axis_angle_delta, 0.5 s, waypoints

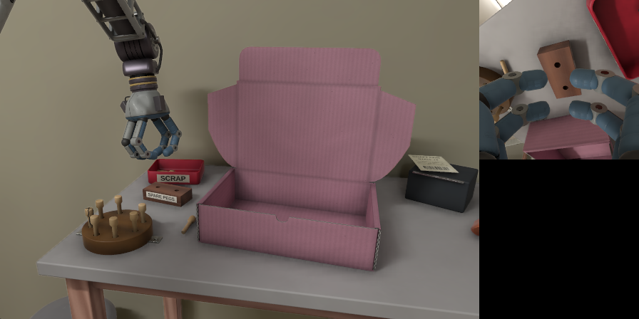R 883 -15 870, -14 -16 -98, 88 -47 -5, 20, tips 18 -18 131, 18 18 131, -18 18 131, -18 -18 131. Camera 140 -336 1130, 93 17 -31, 18 -98 1

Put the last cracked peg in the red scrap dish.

position: -20.7 2.4 1.1; rotation: -0.60 0.39 -0.69 31.4; thumb: 0.0 -0.1 0.0; index: 0.0 0.0 0.0; middle: 0.0 0.0 0.0; ring: 0.0 0.0 0.0
